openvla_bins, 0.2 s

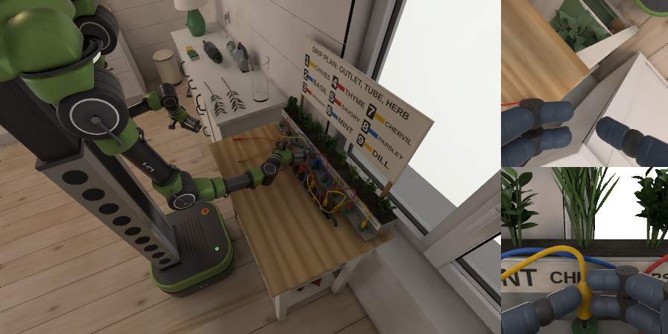R 247 -88 1054, 92 -32 21, 37 62 -69, 3, tips 0 -10 126, 12 10 129, -12 10 130. L -264 -176 1179, 57 55 61, -72 -4 70, 17, tips 0 18 130, 12 -17 130, -12 -17 130. Base. Camera 1608, -9 -64 -77

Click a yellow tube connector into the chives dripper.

129 129 131 128 128 128 0 128 128 128 128 128 128 128 128 128 128 128 128 128 128 128 36 128 128 128 128 128 128 128 128 128 128 128 128
